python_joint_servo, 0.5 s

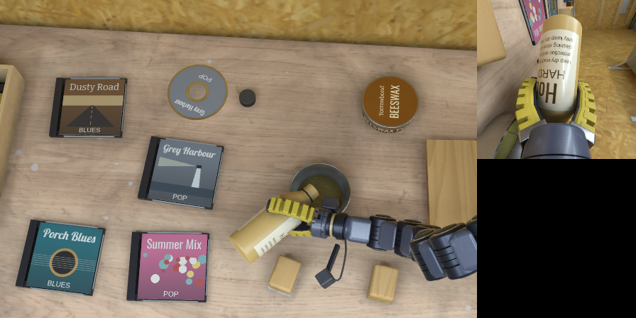R joints -75 23 -24 30 33 -27 121, 56 536 91, 14 97 -21, 19 18 97, 55. Camera -281 489 1310, 33 10 -94, 10 -99 -7
arm.servo_j([-1.305, 0.404, -0.421, 0.520, 0.578, -0.473, 2.105])
arm.gripper.move(0.055)

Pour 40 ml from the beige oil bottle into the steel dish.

arm.servo_j([-1.305, 0.403, -0.421, 0.521, 0.577, -0.472, 2.106])
arm.gripper.move(0.043)
